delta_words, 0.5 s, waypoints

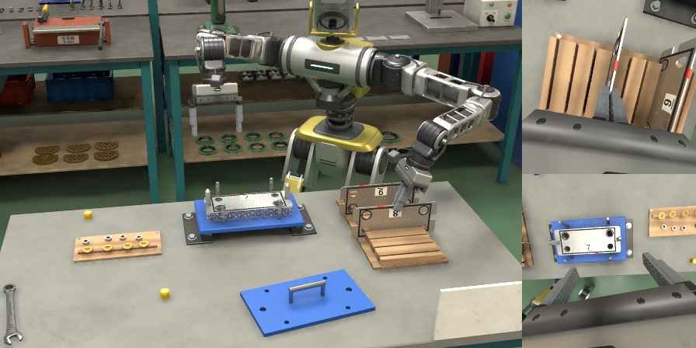R -111 737 1704, 4 96 -27, -94 -5 -33, 110. L 361 903 1599, -34 94 -6, -17 0 99, 3. Base. Camera 1002, 0 45 89, 100 -1 0

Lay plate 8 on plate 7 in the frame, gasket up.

R near 1 L up 16 close 3 B500500500
